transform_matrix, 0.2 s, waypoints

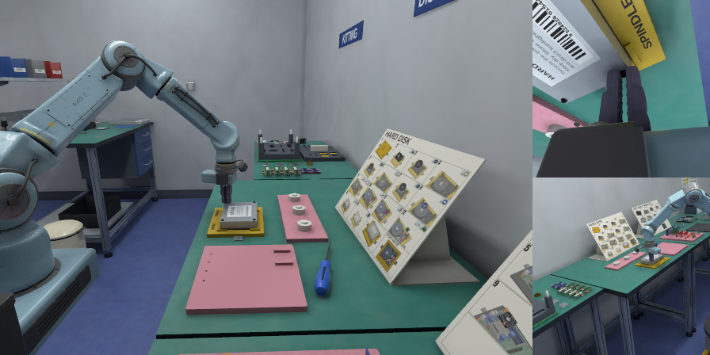R 424 -404 872, 0 0 -100, 32 95 0, 5. Base. Camera -508 -496 1219, 96 -3 -29, -3 -100 0
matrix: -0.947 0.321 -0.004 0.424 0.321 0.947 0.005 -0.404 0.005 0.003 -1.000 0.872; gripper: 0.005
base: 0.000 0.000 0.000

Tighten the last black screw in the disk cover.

matrix: -0.692 0.722 -0.008 0.423 0.722 0.692 0.004 -0.402 0.009 -0.003 -1.000 0.869; gripper: 0.000
